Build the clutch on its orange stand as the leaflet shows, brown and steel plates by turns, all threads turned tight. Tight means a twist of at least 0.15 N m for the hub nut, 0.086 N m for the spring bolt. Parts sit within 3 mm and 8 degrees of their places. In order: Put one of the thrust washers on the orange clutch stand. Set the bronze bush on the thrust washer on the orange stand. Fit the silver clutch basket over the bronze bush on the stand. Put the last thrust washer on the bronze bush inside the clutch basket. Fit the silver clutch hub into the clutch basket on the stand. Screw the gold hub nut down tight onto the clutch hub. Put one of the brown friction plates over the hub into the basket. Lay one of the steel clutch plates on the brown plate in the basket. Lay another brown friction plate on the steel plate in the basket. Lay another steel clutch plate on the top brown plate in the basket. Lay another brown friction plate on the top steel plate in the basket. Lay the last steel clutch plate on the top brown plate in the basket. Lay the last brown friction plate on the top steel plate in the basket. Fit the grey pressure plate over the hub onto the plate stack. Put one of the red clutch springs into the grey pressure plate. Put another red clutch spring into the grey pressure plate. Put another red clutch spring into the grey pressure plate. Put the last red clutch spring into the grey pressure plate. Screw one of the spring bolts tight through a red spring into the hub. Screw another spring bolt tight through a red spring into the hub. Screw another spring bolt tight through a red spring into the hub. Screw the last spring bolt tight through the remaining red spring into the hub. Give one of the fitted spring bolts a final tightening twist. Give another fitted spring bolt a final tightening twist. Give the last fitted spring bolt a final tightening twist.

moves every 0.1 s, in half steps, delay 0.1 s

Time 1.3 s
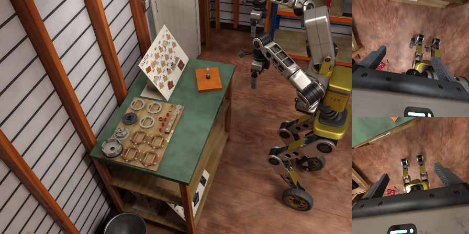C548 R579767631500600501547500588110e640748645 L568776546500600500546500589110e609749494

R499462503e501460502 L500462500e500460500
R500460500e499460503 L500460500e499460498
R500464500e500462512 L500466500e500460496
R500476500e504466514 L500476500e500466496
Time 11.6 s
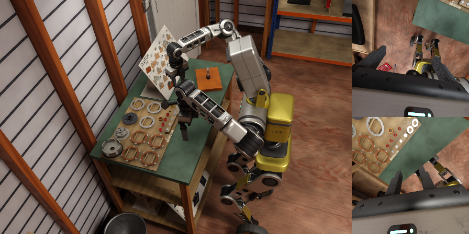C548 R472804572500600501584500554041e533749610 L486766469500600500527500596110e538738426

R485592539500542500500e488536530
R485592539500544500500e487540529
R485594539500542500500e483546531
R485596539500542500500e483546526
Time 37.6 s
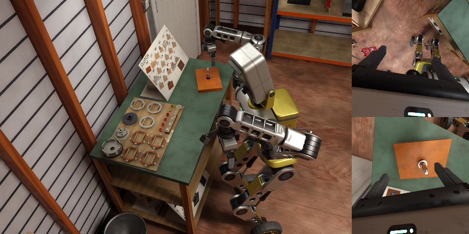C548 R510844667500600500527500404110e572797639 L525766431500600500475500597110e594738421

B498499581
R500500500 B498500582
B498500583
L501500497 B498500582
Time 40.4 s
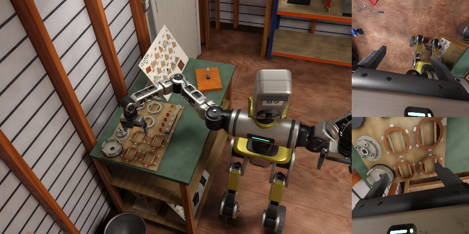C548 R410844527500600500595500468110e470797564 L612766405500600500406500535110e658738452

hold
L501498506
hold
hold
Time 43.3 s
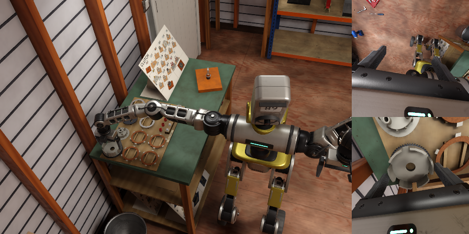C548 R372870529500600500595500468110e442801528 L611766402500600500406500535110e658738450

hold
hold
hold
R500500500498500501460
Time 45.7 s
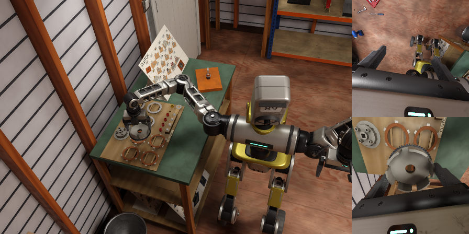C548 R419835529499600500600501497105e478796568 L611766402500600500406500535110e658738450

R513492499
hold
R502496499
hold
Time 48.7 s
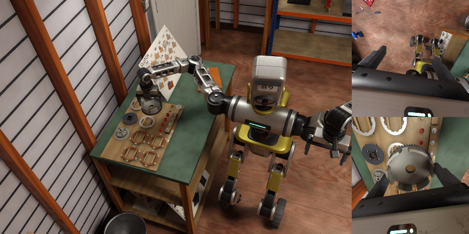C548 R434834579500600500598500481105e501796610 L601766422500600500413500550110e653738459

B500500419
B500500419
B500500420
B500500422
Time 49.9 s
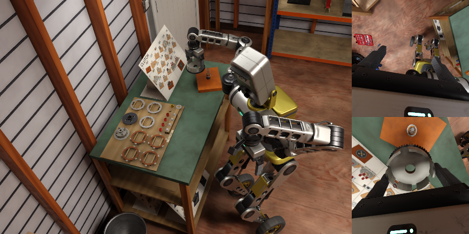C548 R499834652500600500567500425105e569796635 L536766426500600500461500592110e601738424

R499496498 L501500497 B500500472
B500500480
B500500488
R499494498 L503502498
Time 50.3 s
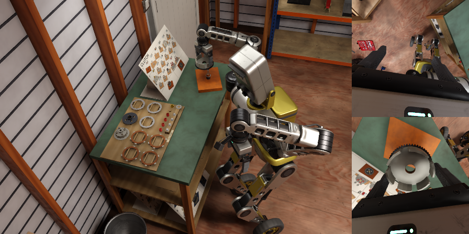C548 R510834657500600500560500420105e577796636 L529766429500600500468500595110e595738423

hold
R499496498
hold
hold
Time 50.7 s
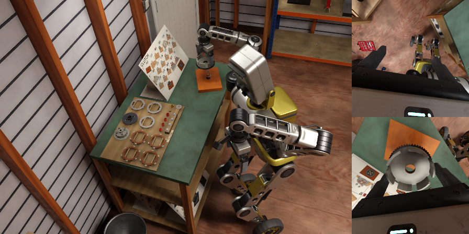C548 R510834657500600500560500420105e577796636 L529766429500600500469500595110e595739423

hold
R511504503500502500500
R520512507500504500500
R520520507
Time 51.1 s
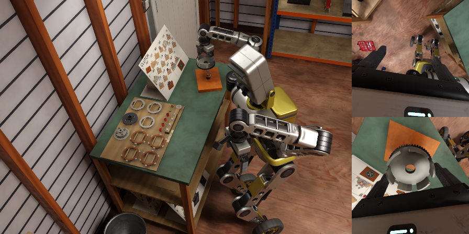C548 R512836658500600500559500419105e578796635 L529766429500600500469500595110e595739423

R512524505500502500500
R505520501
R502514499
hold
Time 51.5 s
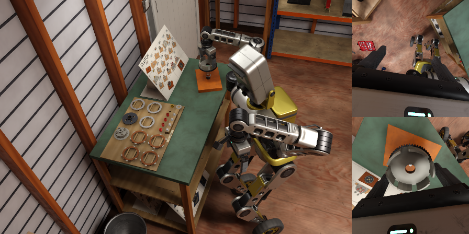C548 R513842659500600500558500419105e580798634 L529766429500600500469500595110e595739423

R500498500
hold
hold
R500520500
R502542499
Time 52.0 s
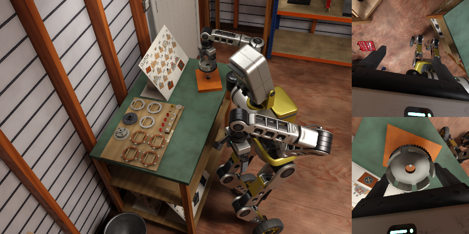C548 R513844659500600500558500419105e580798634 L529766429500600500469500595110e595739423

R502548499
R502540499e503516498
R500530500e502514499
R500520500e502508499
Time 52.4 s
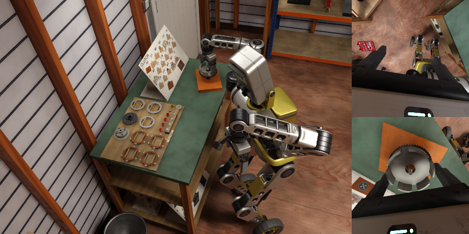C548 R513854659500600500558500419105e581802633 L529766429500600500469500595110e595739423

R500508500e502502499
Re502500499
hold
hold
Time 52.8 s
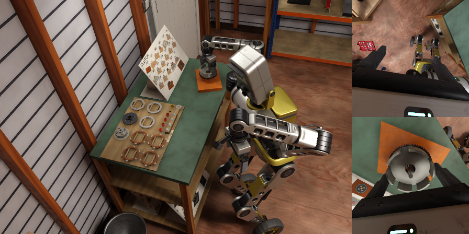C548 R513856659500600500558500419105e581802633 L529766429500600500469500595110e595739423

hold
R499496498
R499498498
R499504498
R500506500
R500506500
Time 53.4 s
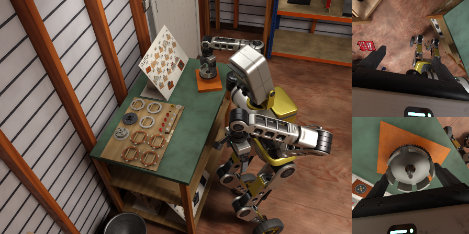C548 R513857659500600500558500419105e581802633 L529766429500600500469500595110e595739423

R502506499
R502506499
R502506499
R502506499
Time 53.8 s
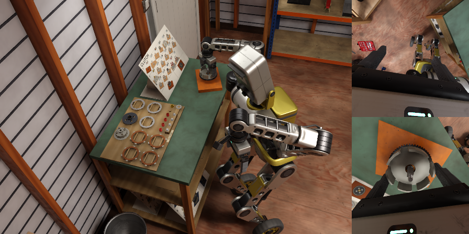C548 R513859659499600500558501419105e581803633 L529766429500600500469500595110e595739423

hold
R500498500500500500500
R500498500499500498500
hold
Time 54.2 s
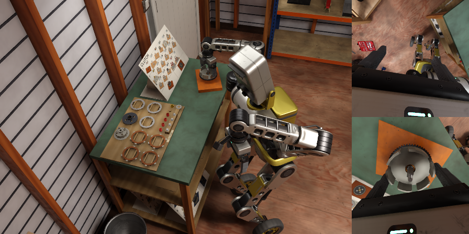C548 R513859659499600501558501419105e581803633 L529766429500600500469500595110e595739423

hold
R500498500
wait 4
R500502500
R500506500
R500508500
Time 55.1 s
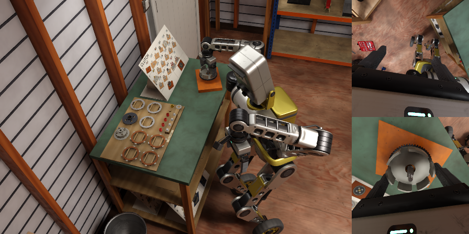C548 R513859659499600501558501419105e581803633 L529766429500600500469500595110e595739423

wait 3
R500506500
R500504500
R500502500
hold
R501500502
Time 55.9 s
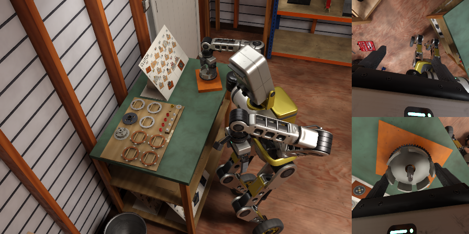C548 R513859659500600500558501419105e581802633 L529766429500600500469500595110e595739423

R503500501
R502500499
R501500497
hold
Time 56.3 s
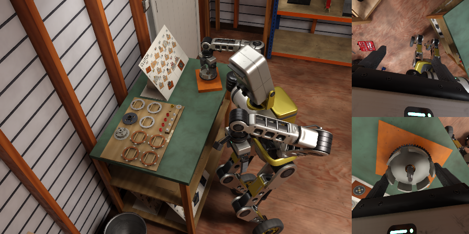C548 R513859659499600501558501419105e581802633 L529766429500600500469500595110e595739423

hold
R496500498
hold
R498500501
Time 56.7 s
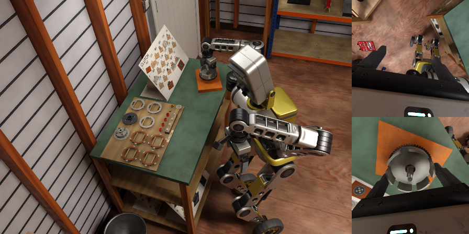C548 R513859658500600501558501419105e581802633 L529766429500600500469500595110e595739423

R498500504
hold
R501498502
R503496501
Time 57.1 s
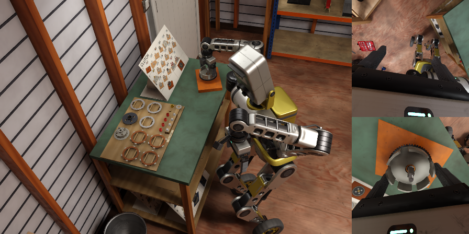C548 R513859659500600500558500419105e581802634 L529766429500600500469500595110e595739423

R503498501500500500500
R500500500499500498500
R500500500
R502500499
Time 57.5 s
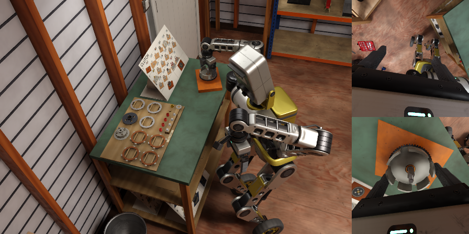C548 R513860659501600500558499419105e580802634 L529766429500600500469500595110e595739423

R502500499499500498500
R502502499
hold
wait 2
R500502500
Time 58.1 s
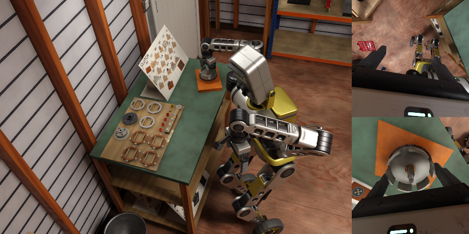C548 R513860659501600499558499419105e580802634 L529766429500600500469500595110e595739423

hold
R502500499
R503500501500500500500
R502500499
hold
R501500497
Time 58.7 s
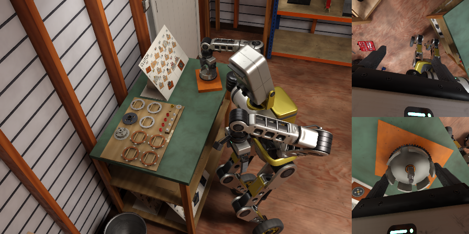C548 R513860659500600500559500419105e581802634 L529766429500600500469500595110e595739423

R499500498
R497500499
hold
R497500502
hold
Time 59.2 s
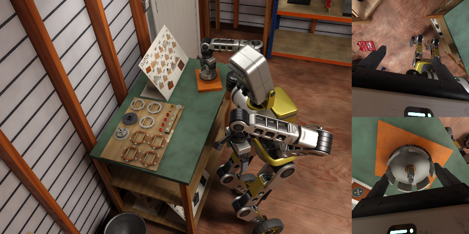C548 R513860659501600500558499419105e580802634 L529766429500600500469500595110e595739423

R499498503
R499500503
R500500504
R502500503
R504500502
R505500501
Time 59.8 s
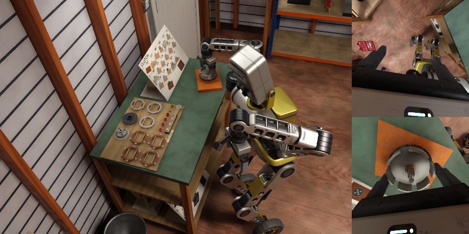C548 R513860659501600499559499419105e580802634 L529766429500600500469500595110e595739423

hold
R504500500
R506500499
R505500497
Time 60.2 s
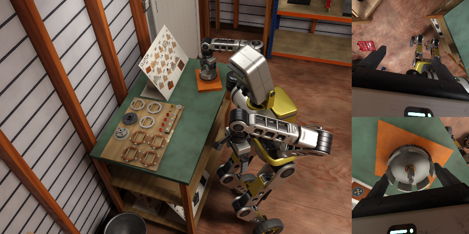C548 R513860659500600500559499419105e581802633 L529766429500600500469500595110e595739423

R501500497
R500500496
hold
R496500498
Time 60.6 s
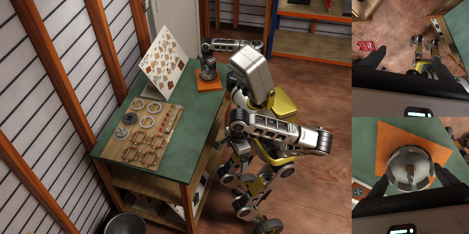C548 R513860659501600500558500419105e581802634 L529766429500600500469500595110e595739423

R495500496
R494500497
R493500500
R493500500
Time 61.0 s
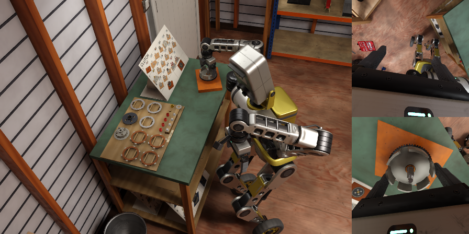C548 R513860659501600500558499419105e580802634 L529766429500600500469500595110e595739423

R494500501
R493500504
hold
R494500506
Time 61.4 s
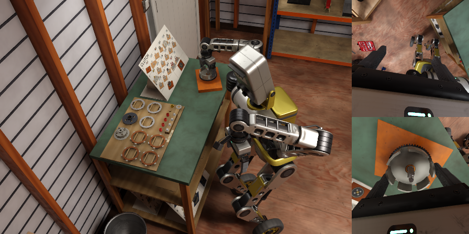C548 R513860659502600499558498419105e579802634 L529766429500600500469500595110e595739423

R495500507
R498500508
R499498505
R499500503
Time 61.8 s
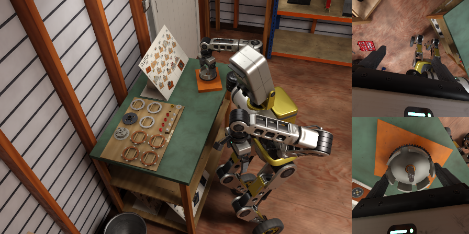C548 R513860659502600498559497419105e579802634 L529766429500600500469500595110e595739423

R501500502
R502498499
hold
R501500497
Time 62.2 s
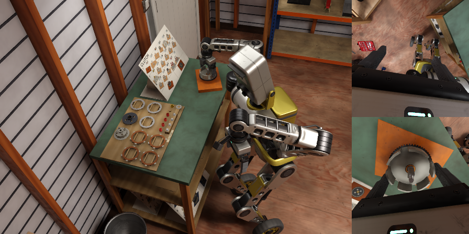C548 R513860659501600500559499419105e580802634 L529766429500600500469500595110e595739423

hold
hold
R502500499
R503500501
R504500500
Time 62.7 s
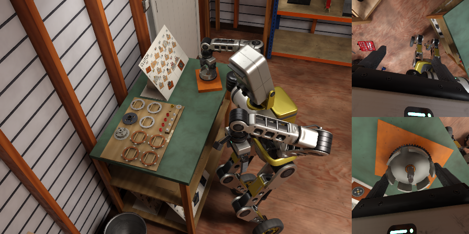C548 R513860659500600500559500419105e580802634 L529766429500600500469500595110e595739423

R506500499
R506500499
hold
R508500498
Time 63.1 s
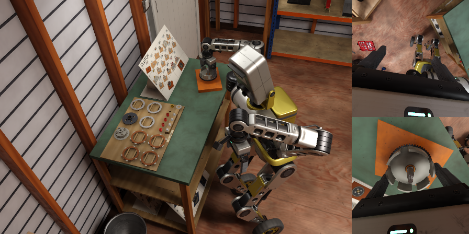C548 R513860659500600500559500419105e581802633 L529766429500600500469500595110e595739423

R510500497
R509500495
R500496500500500500500
hold
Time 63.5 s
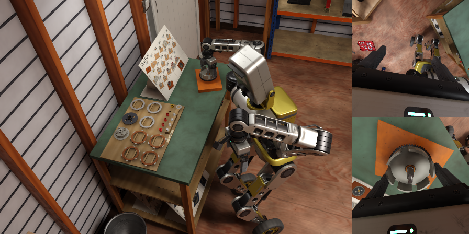C548 R513860659499600500559501419105e582802633 L529766429500600500469500595110e595739423

hold
R502496499
hold
R502500499500500500510
hold
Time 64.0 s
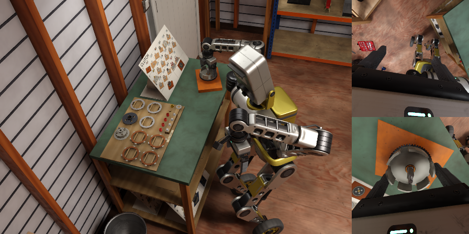C548 R514860659499600500559501419110e582802633 L529766429500600500469500595110e595739423

hold
hold
R500494500
R500472500
R500450500
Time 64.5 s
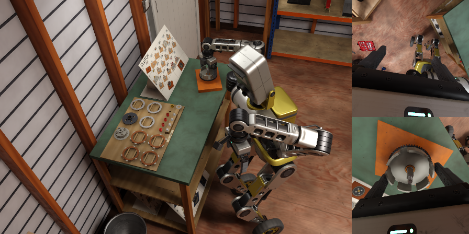C548 R514859659499600500559501419110e582801633 L529766429500600500469500595110e595739423

R500446500
R499452498
R500464500
R500474500
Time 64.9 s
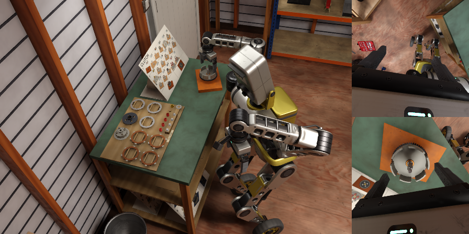C548 R514848659499600500559501419110e582797633 L529766429500600500469500595110e595739423

R500486500
hold
hold
R498500497500500500460
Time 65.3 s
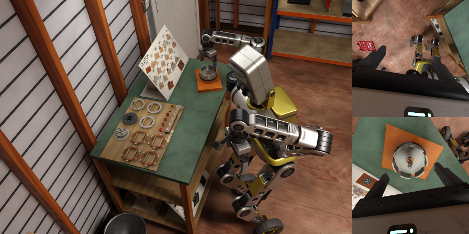C548 R514845659499600500559501419110e582797633 L529766429500600500469500595110e595739423

R482494481500496500460e490504506
R464488461500492500460e479504512
R447498441500486500471e466500517
R436514426500480500500e455498522
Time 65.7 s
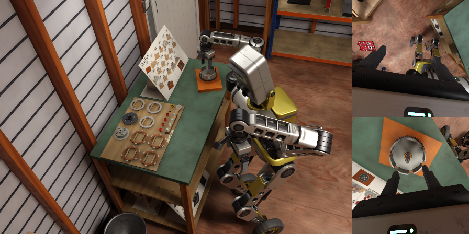C548 R508844653499600500562501422041e577797635 L529766429500600500469500595110e595739423

R431522422499478498500e445502525
R429522421500480500500e436504525
R430524420500480500500e428502523
R430524420500478500500e420500521
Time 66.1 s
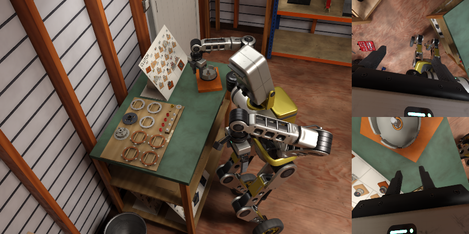C548 R493848635499600500574501432041e563797641 L529766429500600500469500595110e595739423

R430524420500478500500e413506518
R429524421498478501500
R431524422498480501500
R432526424501480502500
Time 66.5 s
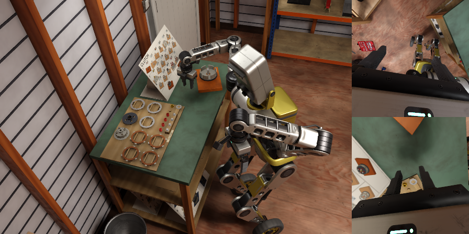C548 R478854617500600500584500446041e543798643 L529766429500600500469500595110e595739423

R441536435501482502500
R454546448500484500500
R470550469500486500500
R484550481498488501500
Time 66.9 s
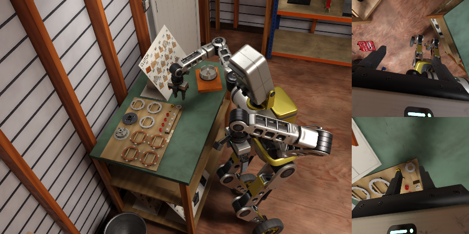C548 R466862603500600501591501458041e526799641 L529766429500600500469500595110e595739423

R493540492
R498528497
R500516500
hold
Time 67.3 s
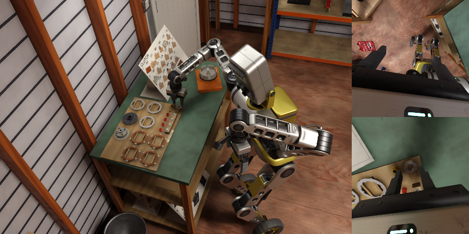C548 R465870601499600500592501461041e524799640 L529766429500600500469500595110e595739423

hold
hold
R498510501500494500500
R499522503500488500500
